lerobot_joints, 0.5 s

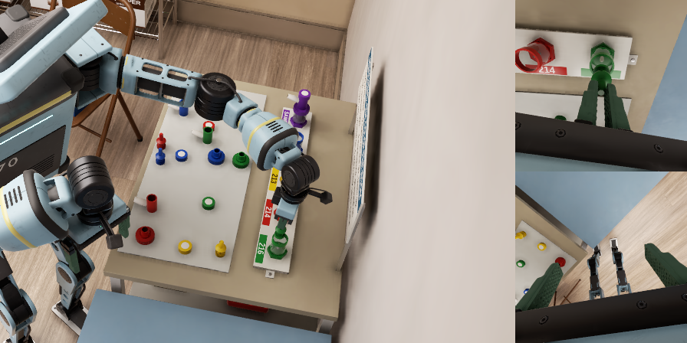R joints 124 15 -76 76 -78 112 -114, 495 -62 426, 0 0 -100, 0 -100 0, 110. L joints 98 42 -81 51 85 -91 33, 598 431 154, -6 -3 -100, 42 -91 0, 11. Torso joints 475. Base. Camera 1117 -453 1534, -38 53 -76, 73 68 11
{"right_j1.pos": 123.7, "right_j2.pos": 14.6, "right_j3.pos": -75.5, "right_j4.pos": 75.9, "right_j5.pos": -78.2, "right_j6.pos": 111.5, "right_j7.pos": -114.4, "right_grip.pos": 100, "left_j1.pos": 98.0, "left_j2.pos": 42.1, "left_j3.pos": -81.1, "left_j4.pos": 51.0, "left_j5.pos": 85.2, "left_j6.pos": -90.7, "left_j7.pos": 33.3, "left_grip.pos": 10, "t1.pos": 474.6, "forward.pos": 0.0, "left.pos": 0.0, "turn_left.pos": 0.0}

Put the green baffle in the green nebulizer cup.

{"right_j1.pos": 123.7, "right_j2.pos": 14.6, "right_j3.pos": -75.5, "right_j4.pos": 75.9, "right_j5.pos": -78.2, "right_j6.pos": 111.5, "right_j7.pos": -114.5, "right_grip.pos": 100, "left_j1.pos": 98.0, "left_j2.pos": 41.4, "left_j3.pos": -81.1, "left_j4.pos": 49.7, "left_j5.pos": 84.6, "left_j6.pos": -90.3, "left_j7.pos": 32.7, "left_grip.pos": 7, "t1.pos": 474.6, "forward.pos": -0.2, "left.pos": 0.1, "turn_left.pos": 0.0}
